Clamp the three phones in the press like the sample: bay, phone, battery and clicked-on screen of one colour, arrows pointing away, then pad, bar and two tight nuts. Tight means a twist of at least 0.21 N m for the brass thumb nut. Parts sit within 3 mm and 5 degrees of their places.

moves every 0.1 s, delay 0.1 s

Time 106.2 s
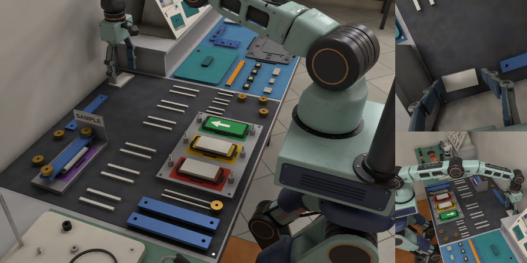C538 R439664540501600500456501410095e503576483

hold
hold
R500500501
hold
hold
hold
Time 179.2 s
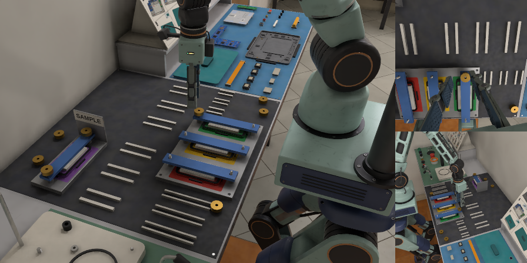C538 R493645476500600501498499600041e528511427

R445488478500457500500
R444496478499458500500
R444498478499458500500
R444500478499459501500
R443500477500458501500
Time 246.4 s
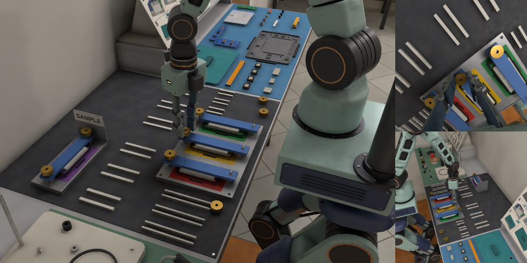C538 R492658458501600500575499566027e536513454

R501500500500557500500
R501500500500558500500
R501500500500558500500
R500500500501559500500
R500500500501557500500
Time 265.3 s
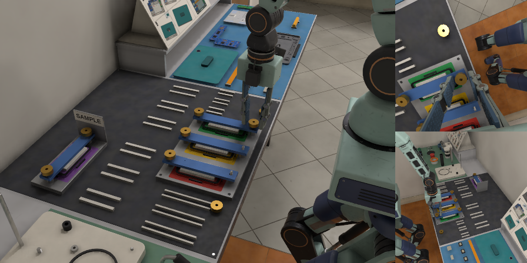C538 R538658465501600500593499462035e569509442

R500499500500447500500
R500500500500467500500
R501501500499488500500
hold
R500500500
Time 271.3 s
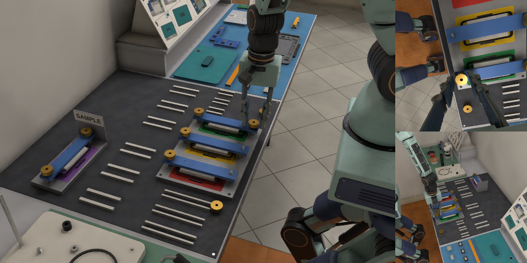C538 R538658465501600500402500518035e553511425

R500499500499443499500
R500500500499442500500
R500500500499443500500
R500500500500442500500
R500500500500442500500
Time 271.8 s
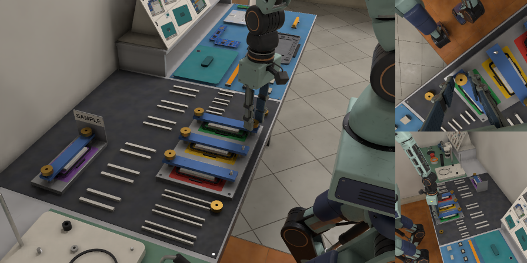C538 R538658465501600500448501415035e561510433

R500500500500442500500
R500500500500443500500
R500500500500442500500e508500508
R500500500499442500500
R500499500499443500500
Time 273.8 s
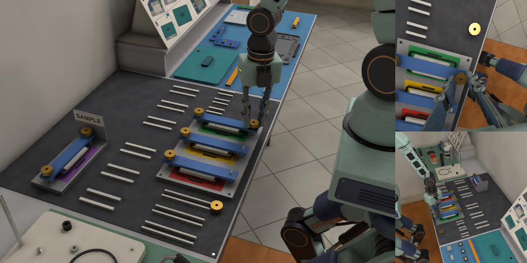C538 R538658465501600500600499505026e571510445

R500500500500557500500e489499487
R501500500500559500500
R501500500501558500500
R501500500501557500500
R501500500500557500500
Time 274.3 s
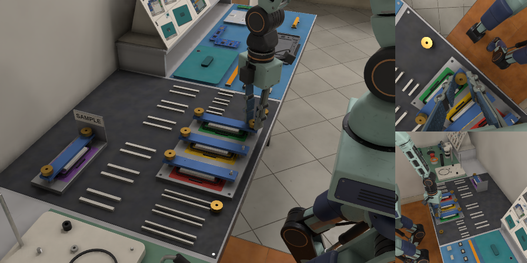C538 R538658465500600500541500409026e565509438

R501500500500558500500
R501500500500558499500
R501500500500558499500
R501500499500558500500
R501500499500557500500
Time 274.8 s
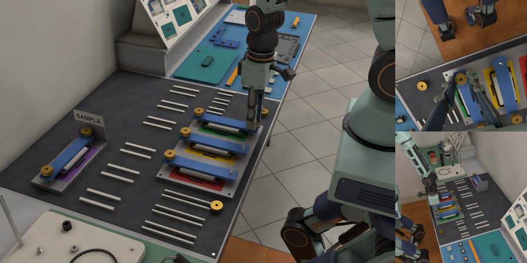C538 R538658465500600500447500415026e561510433

R501500499500558500500
R501500499500558500500
R501500499500557500500
R501500499500557500500
R500500499500558500500e484505484
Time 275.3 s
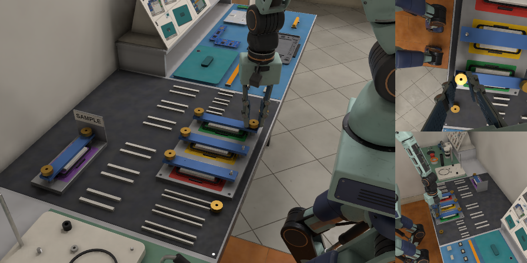C538 R538658465500600500400500508026e556511427

R500500499500558500500
R500500499500558500500
R500500499500557500500
R500500499500557500500
R500500499501557500500
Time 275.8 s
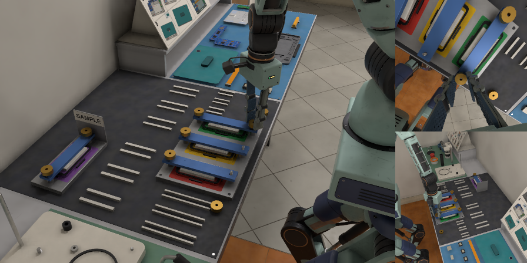C538 R538658465500600500472500596026e546515417

R500500499501558500500
R500501499500559500500
R500501499500557500500e480516478
R500501500500558500500
R500501500500557500500
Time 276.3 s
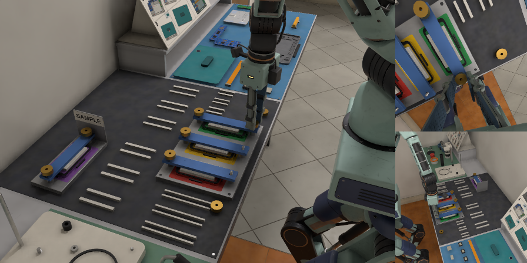C538 R538658465500600500564500576026e539520409

R500501500500558499500
R500501500500554499500
R500501500501534500500
hold
hold
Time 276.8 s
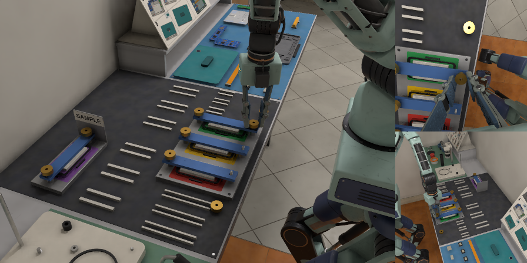C538 R538658465500600500600500502026e531528400

hold
R500501500500496500514
R500501500500489500509
R501500500500470499500
R501499500499451499500
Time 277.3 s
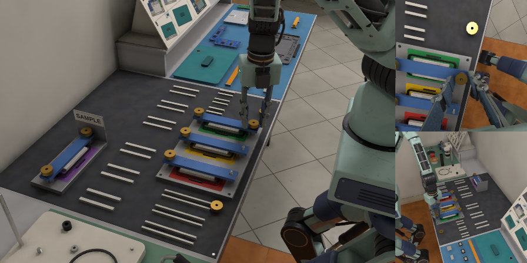C538 R538658465501600501599499515035e532528401

R500500500499443500500
R500500501500443500500
R500499500500442500500
R500499500500441499500
R500500500500441500500
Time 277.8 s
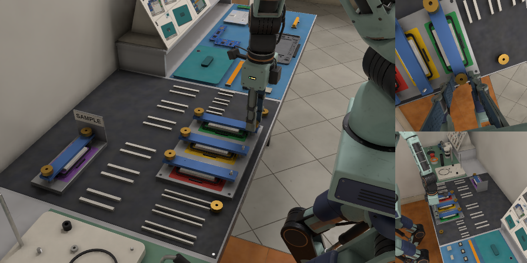C538 R538658465501600500535500594035e540519410

R500500500499441500500
R501500500499443500500
R500500500500443500500
R500500500500442500500e512494512
R500499500500441499500
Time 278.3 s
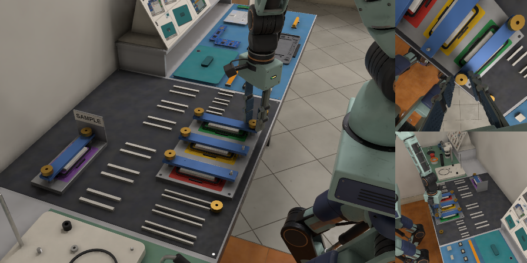C538 R538658465500600500432500574035e549513420

R500500500500442499500
R500500500499443500500
R500500500499441500500
R500499501500441500500
R500500500500443500500
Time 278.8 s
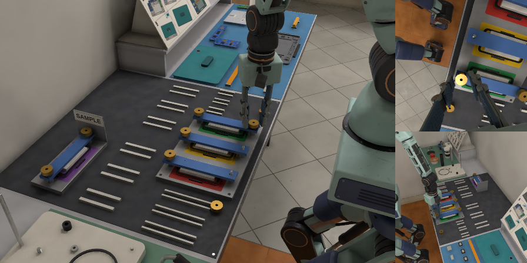C538 R538658465501600500404501472035e556511427

R500500500499443500500
R500500500499441499500
R500500500500442500500
R500500500500443500500
R500500500500442500500
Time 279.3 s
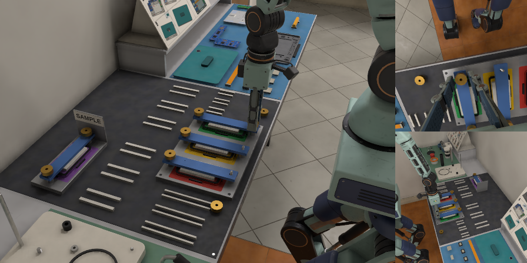C538 R538658465501600500481500402035e562510434

R499500500500442500500
R500500500499443500500
R500500500499442500500
R500500500500442500500
R500500500500441500500e507500507
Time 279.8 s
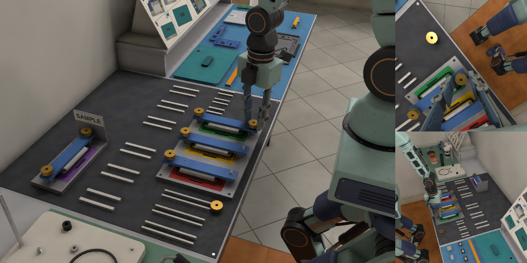C538 R538658465501600500579499438035e567509440

R501500500500442500500
R500500500500442500500
R500500500500445500500
R500500500500467500500
R500500500500488500500
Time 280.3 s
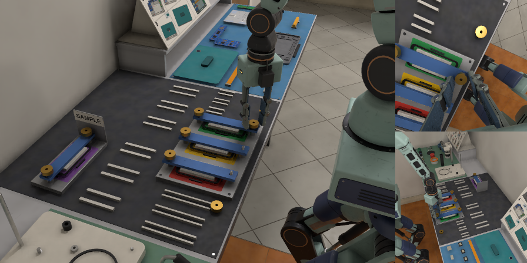C538 R538658465501600501592499538035e572510445

hold
hold
R500500500499504500483
R500500500500511500500
R500500500500530500500
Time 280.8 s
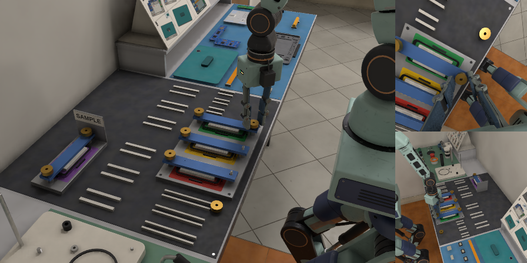C538 R538658465501600500593499536028e572510446

R500500500500549500500
R500500500500557500500
R500500500501558500500
R500500500501558500500
R501500500500558500490
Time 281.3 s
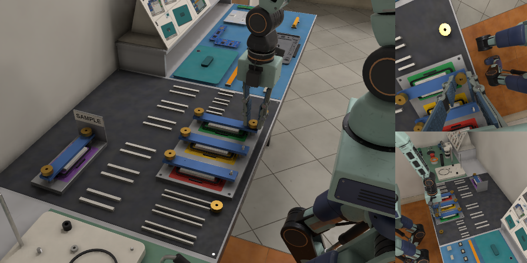C538 R538658465501600500584500446025e568509441

R501500500500558500500
R501500500500558500500
R501500500500557500500
R501500500500558500500
R501500499500559499500e487501486
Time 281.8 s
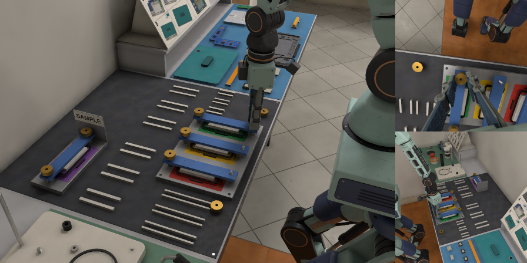C538 R538658465500600500491500400025e564510436

R501500499500558499500
R501500499500558500500
R501500499500557500500
R501500499500557500500
R501500499500558500500
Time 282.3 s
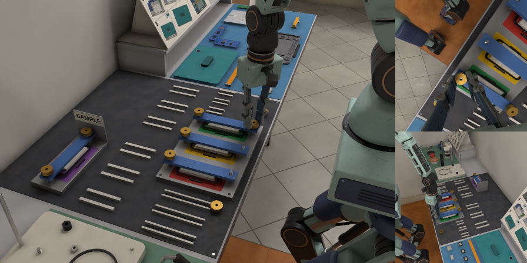C538 R538658465500600500407500463025e558510430

R501500499500557500500
R501500498500557500500
R500500498500559500500e484506482
R500500499500557500500
R500500499501557500500
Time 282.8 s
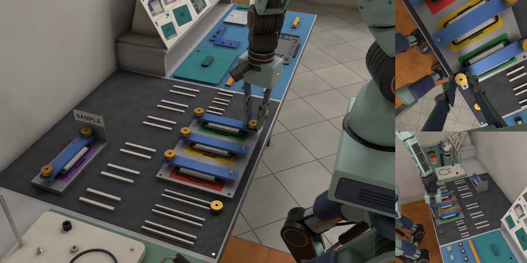C538 R538658465500600500425500566025e551513422

R500500499501557500500
R500500499501558500500
R500500499501558500500
R500500499501559500500
R500500499501555500500
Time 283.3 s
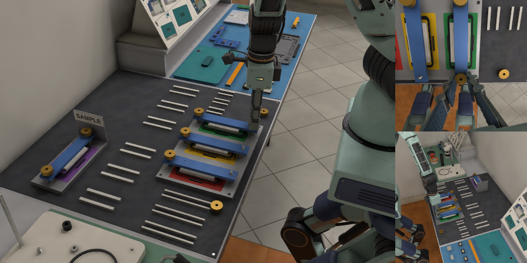C538 R538658465501600500522500597025e543517413

R500500500501534500500
R500500500500512500500
hold
hold
R500500500500501500515
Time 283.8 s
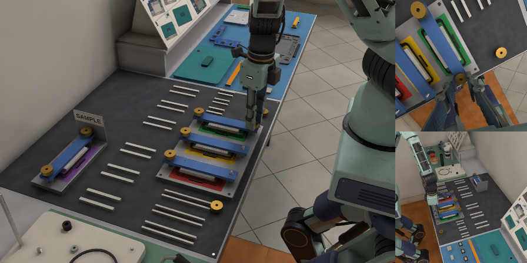C538 R538658465501600500559500581025e538521409

R500500500500501500512
hold
hold
hold
hold
R501489501500494500500
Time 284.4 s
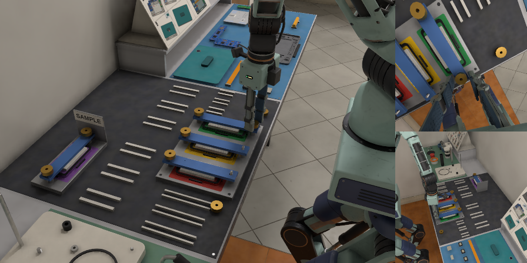C538 R538658465501600500560500580037e538521408

R502479505500486500504
R506483515500471500500
R510493525500457500500
R512501530500451500500
R512504529500450500500
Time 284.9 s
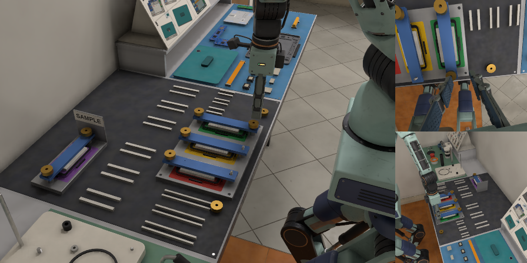C538 R541652473500600500512500599041e546515414

R512507529500449500500
R512509529500448500500
R512511528500449500500
R510513526500451500500e504507533
R507514517500460500500e502507526
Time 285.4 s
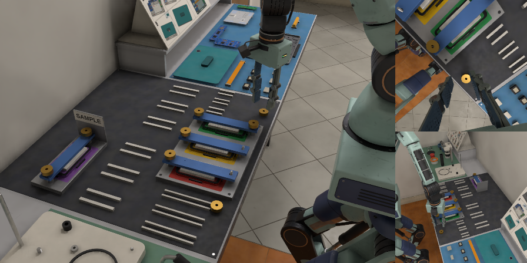C538 R548657488500600499426501567041e550516435

R504513508500471500500
R502508503501485500500
R501503501
hold
hold
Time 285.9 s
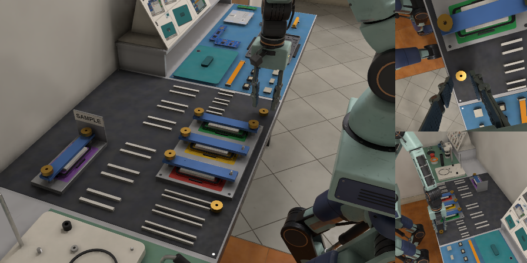C538 R549662492501600500407501536041e550518444

R500507500500500500500
R500514501
R501515501
R501511500
R500506499
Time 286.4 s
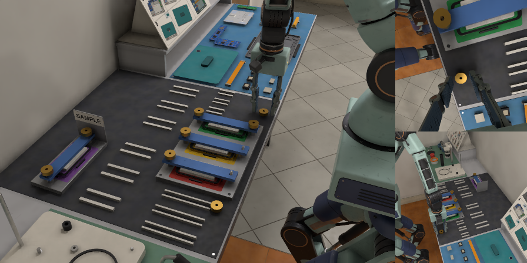C538 R549667492501600499407501536041e549521447

hold
hold
hold
R500500500500500500478
hold
hold
